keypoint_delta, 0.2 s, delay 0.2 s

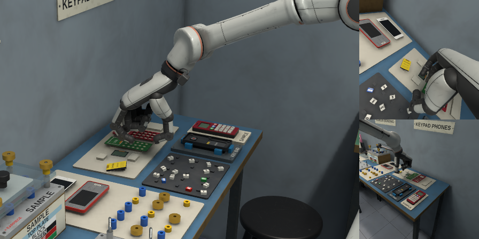R -61 650 1398, 8 100 -2, -99 9 11, 28, tips 23 32 155, 23 101 157, 9 62 106, -14 57 94, -30 55 85. Base. Camera 705, 2 38 92, 100 -5 0

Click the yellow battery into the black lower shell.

R438518446523494506514503495t499500500i500500500m500500500r500500500l500500500 B500500500
